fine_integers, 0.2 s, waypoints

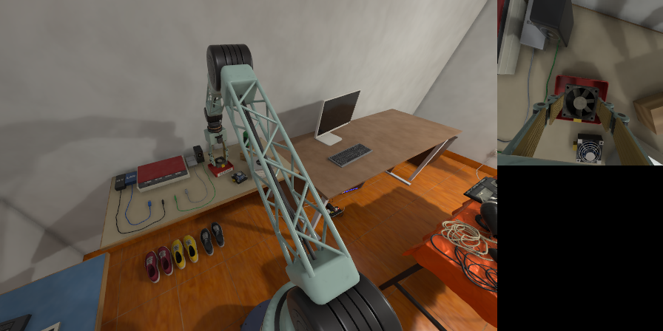R 972 -69 78, 0 0 -100, 15 -99 0, 79. Camera 56 171 796, 68 -35 -64, -46 -89 0
97212,-6931,7772,31300,2333,-47,7881

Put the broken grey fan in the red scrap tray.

97236,-6901,7272,31296,2353,-50,5963
